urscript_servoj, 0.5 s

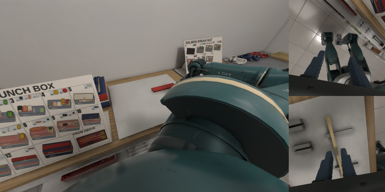R joints 85 134 -95 124 -92 81 111, 137 -538 46, 0 0 -100, -85 52 0, 18. L joints 122 77 -93 133 -55 93 -126, 282 234 221, -4 -27 -96, -12 -95 28, 50. Torso joints 362. Base. Head -53 42. Camera 80 -67 447, 45 -59 -67, -80 -60 0
servoj([1.4784, 2.3391, -1.6596, 2.1586, -1.5991, 1.4051, 1.9367]) # right
rq_move(214) # right
servoj([2.1217, 1.3460, -1.6162, 2.3155, -0.9624, 1.6221, -2.2076]) # left
rq_move(139) # left
set_torso([0.362])
set_base([0.000, 0.000, 0.0000])
set_head([-0.9266, 0.7326])

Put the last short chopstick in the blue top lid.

servoj([1.4743, 2.3189, -1.7090, 2.1681, -1.6286, 1.3597, 1.9687]) # right
rq_move(213) # right
set_base([0.000, 0.000, -0.0001])
